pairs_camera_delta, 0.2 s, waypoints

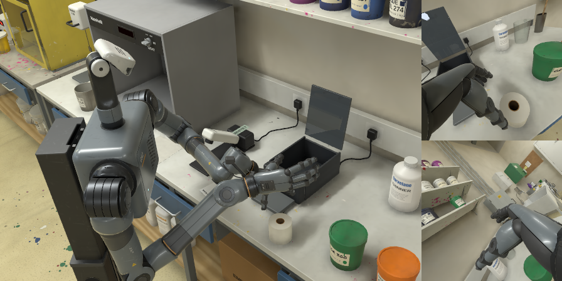R 244 58 1332, 69 -47 55, 67 13 -73, 96, tips 17 -13 122, 29 106 124, 6 107 125, -18 107 121. L 229 201 1608, 30 92 27, -82 39 -42, 96, tips 17 13 122, 29 -106 123, 6 -107 125, -18 -107 121. Camera 1234, -10 -82 -57

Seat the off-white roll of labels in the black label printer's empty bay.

R: position x=+0 y=+0 z=+0 | L: position x=-2 y=+38 z=-11 rotation rx=-0.3 ry=+0.1 rz=-0.3
